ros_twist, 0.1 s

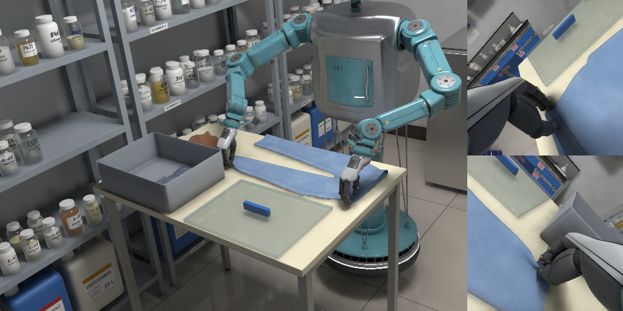R 597 -257 14, -5 0 -100, 100 -2 -5, 0, tips 15 42 122, 23 53 125, 4 53 123. L 597 259 20, -6 0 -100, -100 1 6, 33, tips 15 -23 124, 22 -71 126, 4 -71 125. Base. Camera 1941 1020 953, -66 -61 -44, -63 76 -12

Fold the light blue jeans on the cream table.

right_twist: {linear: {x: 0.000, y: 0.000, z: 0.000}, angular: {x: 0.00, y: 0.00, z: 0.00}}
right_gripper: {position: 0.000}
right_thumb: {thumb_x: 0.000, thumb_y: 0.000, thumb_z: 0.000}
right_index: {index_x: 0.000, index_y: 0.000, index_z: 0.000}
right_middle: {middle_x: 0.000, middle_y: 0.000, middle_z: 0.000}
left_twist: {linear: {x: 0.001, y: -0.002, z: -0.023}, angular: {x: 0.00, y: 0.00, z: 0.00}}
left_gripper: {position: 0.034}
left_thumb: {thumb_x: 0.000, thumb_y: 0.000, thumb_z: 0.000}
left_index: {index_x: 0.000, index_y: 0.000, index_z: 0.000}
left_middle: {middle_x: 0.000, middle_y: 0.000, middle_z: 0.000}
cmd_vel: {linear: {x: 0.000, y: 0.000}, angular: {z: 0.00}}
